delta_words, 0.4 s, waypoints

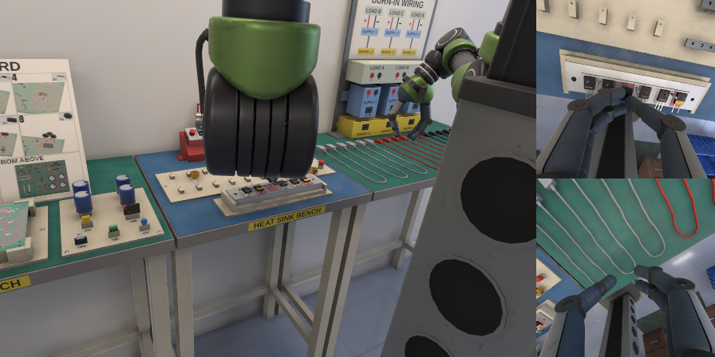R 400 279 925, 0 100 0, 100 0 -2, 24, tips 0 -21 146, 12 20 147, -12 20 147. L 35 327 706, 0 100 0, 83 0 56, 0, tips 0 8 144, 12 -9 147, -12 -4 145. Base. Camera 392, 3 43 90, 100 -7 0

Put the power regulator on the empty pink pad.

R open 1t500499500i500500500m500500500 L right 1 down 2 tipaway 0t500497499i500505498m500500500 B500500500
